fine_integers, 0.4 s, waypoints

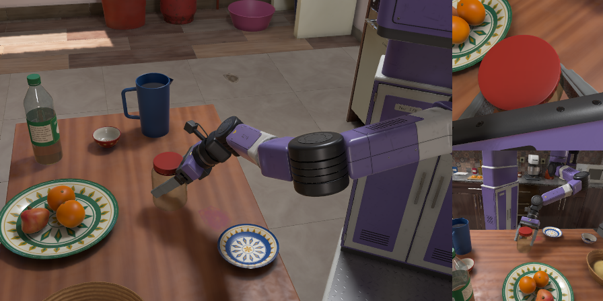R 366 -702 66, 5 -71 -70, -100 -7 0, 89. Camera 1371 -189 964, -77 -26 -58, -34 94 3
36618,-70250,6570,18243,-16940,7715,8940

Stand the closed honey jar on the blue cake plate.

37539,-68201,11053,18586,-16649,7818,7926
